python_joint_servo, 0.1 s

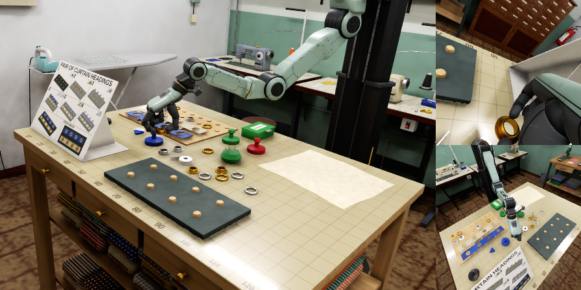R joints 2 46 63 -6 -73 8, 856 -31 82, -1 -1 -100, 98 -19 -1, 22, tips 23 28 129, 23 84 131, 8 54 76, -14 51 67. Torso joints 652. Base. Camera 1356 1239 595, -47 -80 -37, -87 48 7
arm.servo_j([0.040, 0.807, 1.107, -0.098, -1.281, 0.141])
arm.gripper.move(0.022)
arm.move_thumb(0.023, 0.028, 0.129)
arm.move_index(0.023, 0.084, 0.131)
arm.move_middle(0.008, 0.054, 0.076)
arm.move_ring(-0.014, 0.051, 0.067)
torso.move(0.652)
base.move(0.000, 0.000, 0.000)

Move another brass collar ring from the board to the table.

arm.servo_j([-0.013, 0.863, 0.960, -0.114, -1.185, 0.176])
arm.gripper.move(0.006)
arm.move_thumb(0.023, 0.033, 0.127)
arm.move_index(0.023, 0.079, 0.129)
arm.move_ring(-0.014, 0.051, 0.068)
